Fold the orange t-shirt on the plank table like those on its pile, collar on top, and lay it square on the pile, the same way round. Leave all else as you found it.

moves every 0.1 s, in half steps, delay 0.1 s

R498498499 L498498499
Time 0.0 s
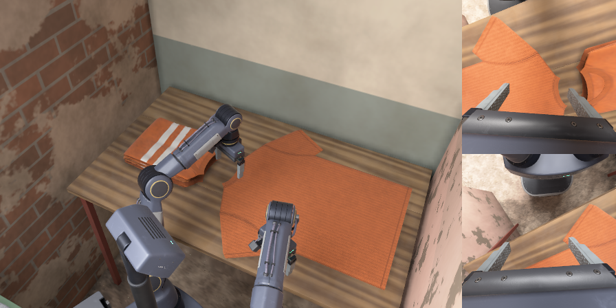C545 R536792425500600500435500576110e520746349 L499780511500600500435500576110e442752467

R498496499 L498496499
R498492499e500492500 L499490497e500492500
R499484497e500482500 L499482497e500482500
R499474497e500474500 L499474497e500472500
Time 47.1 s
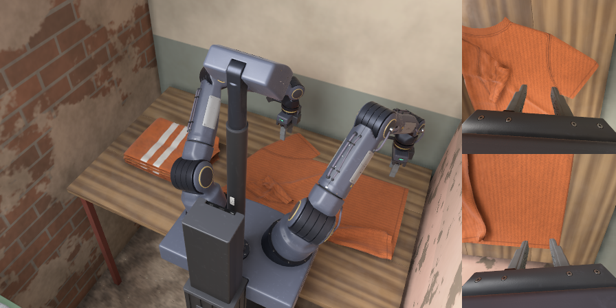C545 R653796523499600499529502596039e603696479 L556792569498600498560503580041e488706545

R498490512501520498500 L511496547504522497500
R498490512502516496500 L510496541501520498500
R496494507501510498500 L505498525
hold
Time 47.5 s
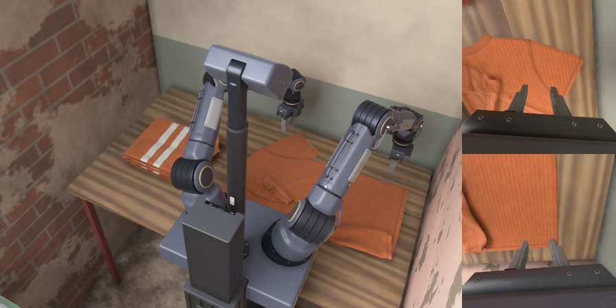C545 R652794527500600500542500591039e601696481 L559792580499600500574501568041e491711548

L498498499503500499500
R499498497
hold
hold
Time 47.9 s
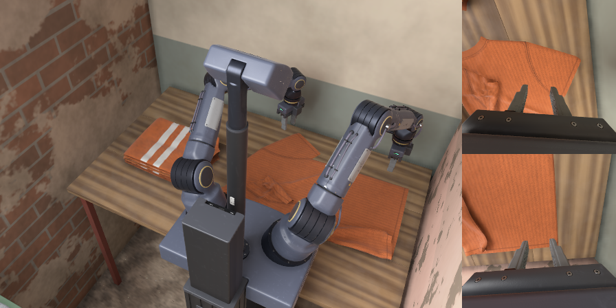C545 R652794527500600500544500590039e601696481 L559791581499600500574500567041e491711548

hold
hold
R499500497
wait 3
B503497500
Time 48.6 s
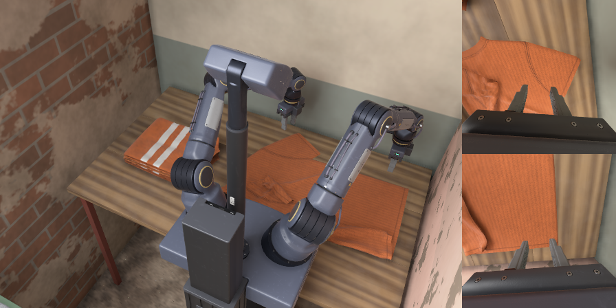C545 R653794527500600500544500590039e601697481 L559791581499600500574500567041e491711548

B511490500
B518484500
L504502500 B519483500
B511490500
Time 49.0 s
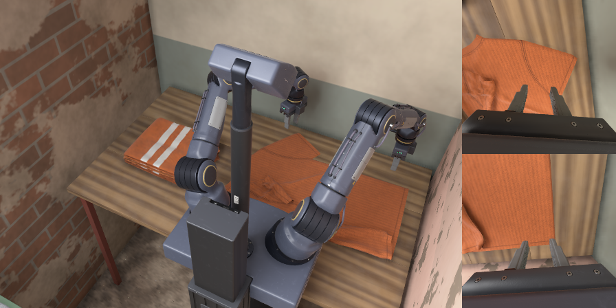C545 R657794529501600500544500590039e606697483 L564791583499600500574500567041e497712550

hold
hold
hold
hold
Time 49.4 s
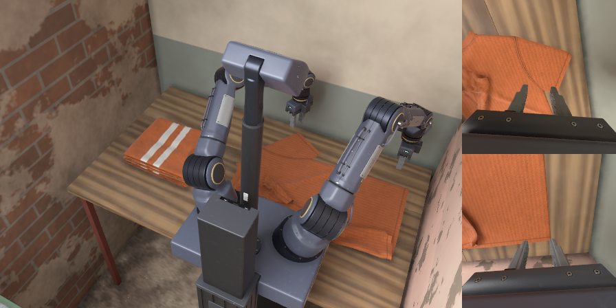C545 R661794530500600500544500590039e610696484 L568791584499600501574500567041e500711551

hold
hold
hold
hold
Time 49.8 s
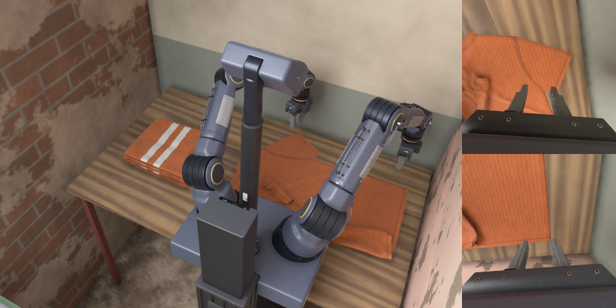C545 R661794530500600500544500590039e610697484 L568792585499600500574500567041e500711551

hold
R506508497 L503510504500502500500
R514520491 L506522510500506500500
R519526490 L510530515500508500500
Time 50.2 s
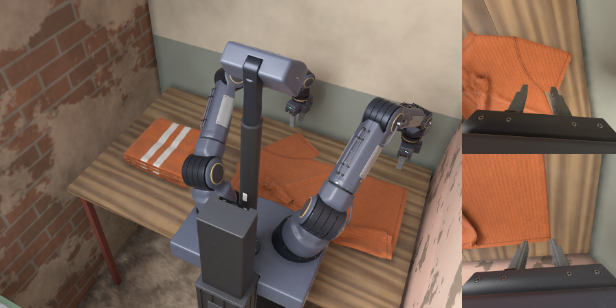C545 R661794530500600500544500590039e610697485 L568792585499600500575500567041e500712552

R521528491 L510536515500508500500
R520532488 L509538516501508498500
R517536489 L511540517499510497497
R518540492 L512544520498512499500
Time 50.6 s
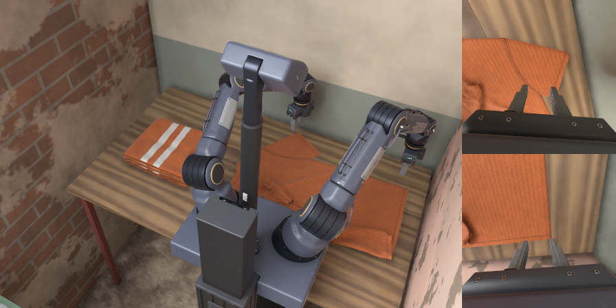C545 R666801528500600499544500590039e614701486 L570799588499600500578501562041e504718554

R515542492 L512546520500510500500
R512542495 L511548517501506498500
R509544496 L512548516501504498500
R506542497 L509544516502504501500
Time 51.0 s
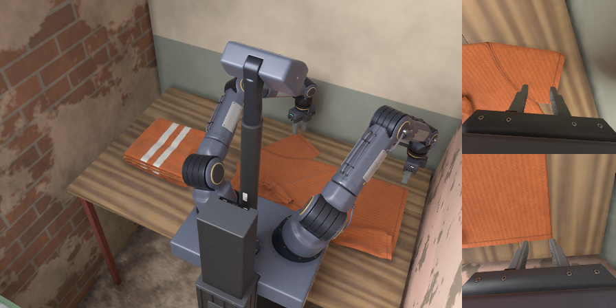C545 R670811527500600500544500590039e618707488 L574811593500600499583500556038e509728556

R506542497 L510544515502504501500
R504540497502500501500 L509542514
R503536499 L507538513501502498500
R501532498 L506532510501504498500
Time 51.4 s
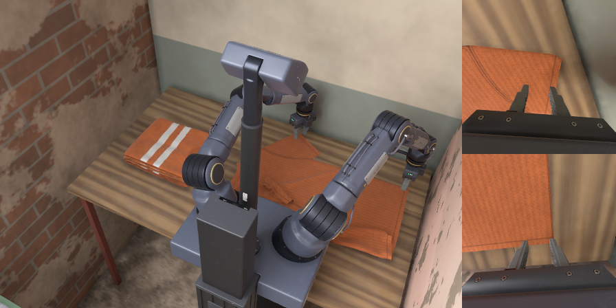C545 R672820526500600500544500590039e622714490 L576820596499600500584501554038e514737556

R500526500 L505528507
R498514499 L503516504
R498502499
hold
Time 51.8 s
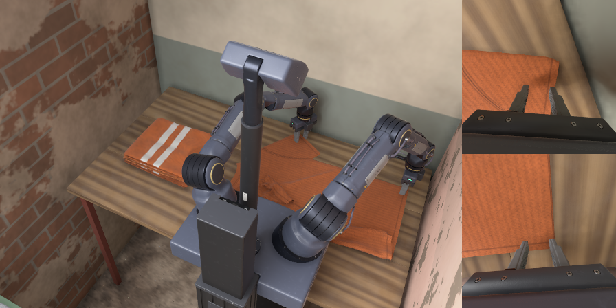C545 R673827526500600500544500590039e623718491 L578827599500600500585500552038e517743556

hold
R498504499 L496502498
R498508499 L496508498
R496512498 L496512498
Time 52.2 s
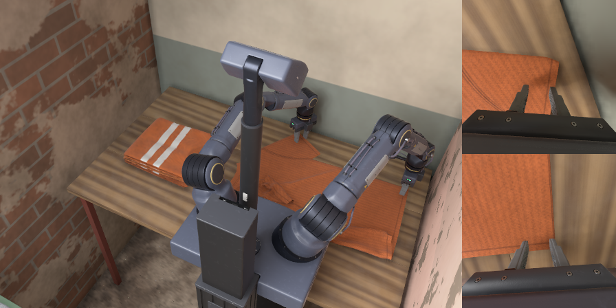C545 R673827526500600500544500590039e624718491 L578827599500600500585500552038e517743556

R496512498 L496512498
R498512499 L496512498
R498508499 L496510498
R498504499
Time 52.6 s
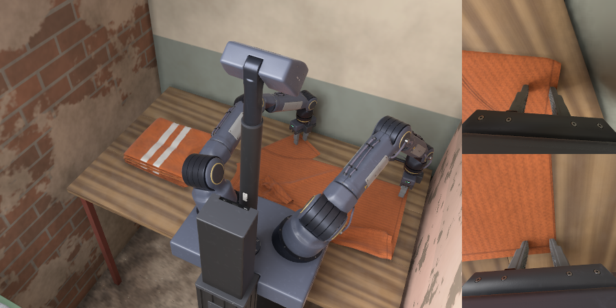C545 R673831526500600500544500590039e624720492 L578831599500600500585500552038e517744556

R499500497498500499500
hold
hold
hold
R498500499 L498502499
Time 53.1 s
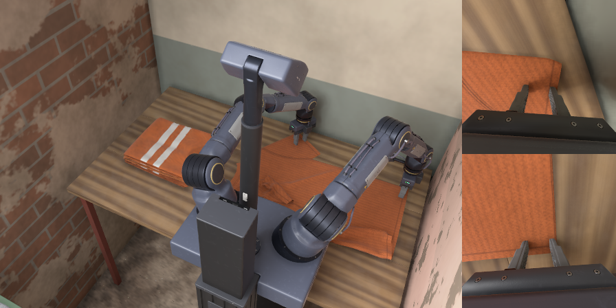C545 R673831526500600499544501590039e624721492 L577831599500600500585500552038e517745556

R498502499 L498504499
R498504499 L499504497
R498506499 L496504498
R496506498 L496506498
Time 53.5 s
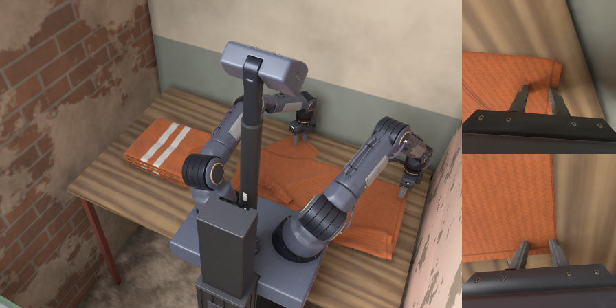C545 R673832526500600499544500590039e624721492 L578832599500600500585500552038e517745556

hold
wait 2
R498504499
R496504498500500500495 L496506498497500501495
hold
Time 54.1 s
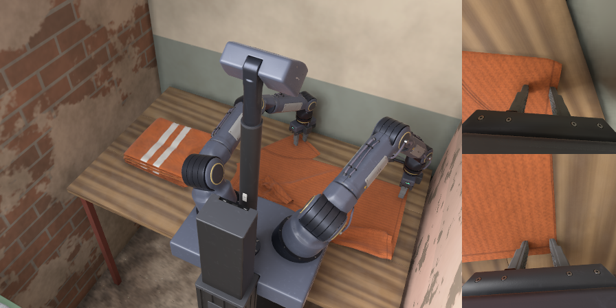C545 R673832526500600499544501590039e624721492 L578832599500600500585500552038e517746556

R496504495500500500490 L496506495500500500490
L494506494
R496504495500500500490 L494504494500500500495
R496504495 L494504494
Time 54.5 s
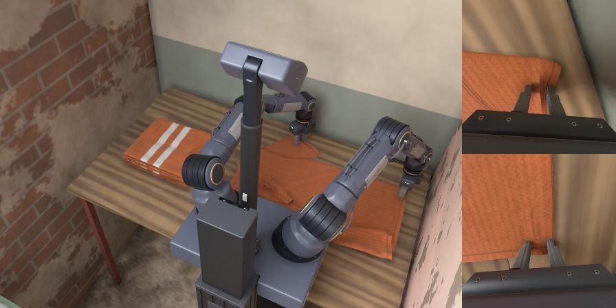C545 R673832526500600499544500590026e624721492 L577832598500600500585500552024e517745556

R495504493500500500493 L493506496499500502495
L491506495
R494504494500500500495 L492504494500500500494
R495504493
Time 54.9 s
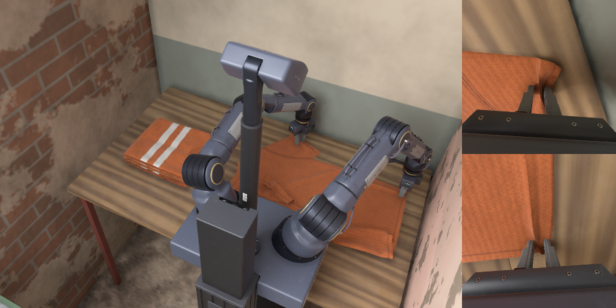C545 R672832525500600500544500590015e624720492 L577832598500600500585500552014e516745556

R495506493500498500495 L493506496499500502496
R495504493 L491506495
R495504493500500500497 L491506495500500500497
hold
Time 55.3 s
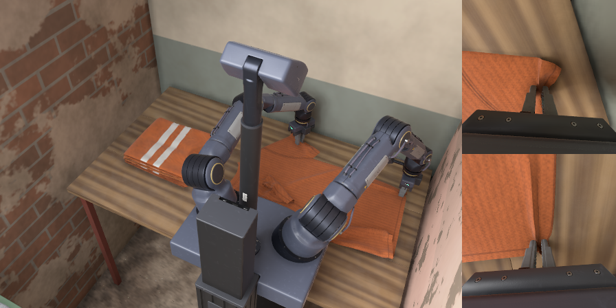C545 R672832525501600500543500590009e624720492 L576832598500600500585500552010e516744557

R494506494 L493506496
R495504493 L492506494499500502500
R495504493
hold
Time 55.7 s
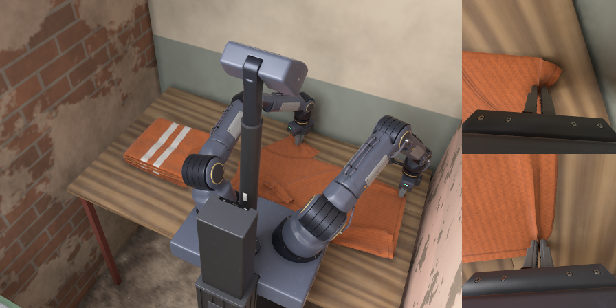C545 R671832524501600500543499590005e624719491 L576832597500600500585499552006e515743557

L493506496
hold
hold
L495504497
R496506495
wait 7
R496504495499500502496
R496500495 L496494495
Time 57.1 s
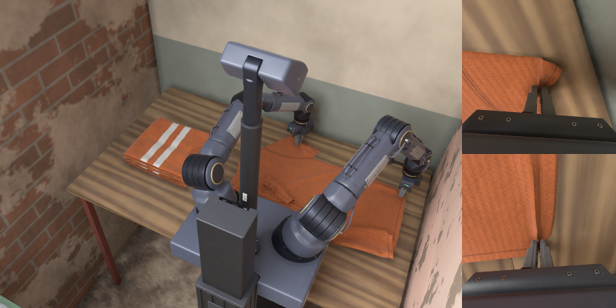C545 R671832524501600500543499590005e624719491 L575832597500600500585500552006e514743557

R496496495 L495482493499498502497
R496490495499502502508 L493472492500496500500
R497486494499502502490 L492466489500494500500
R495484493 L490462488500494500500
